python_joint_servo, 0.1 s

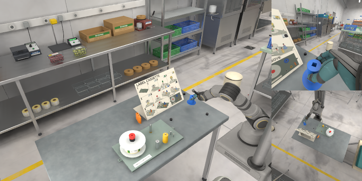R joints -56 43 -59 121 23 -6 83, 561 -42 103, 63 19 -76, 29 -96 0, 33, tips 12 15 104, 18 61 105, 3 61 105. Torso joints 582. Base. Camera -258 1069 1062, 69 -47 -55, -59 -81 -4
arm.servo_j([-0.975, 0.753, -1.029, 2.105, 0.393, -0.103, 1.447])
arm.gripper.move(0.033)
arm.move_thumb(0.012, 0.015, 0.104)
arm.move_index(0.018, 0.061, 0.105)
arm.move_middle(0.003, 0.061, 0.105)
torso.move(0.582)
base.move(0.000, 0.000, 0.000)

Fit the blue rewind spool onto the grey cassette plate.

arm.servo_j([-1.057, 0.673, -0.994, 2.098, 0.338, -0.112, 1.382])
arm.gripper.move(0.018)
arm.move_thumb(0.014, 0.036, 0.099)
arm.move_index(0.018, 0.047, 0.101)
arm.move_middle(0.004, 0.053, 0.103)
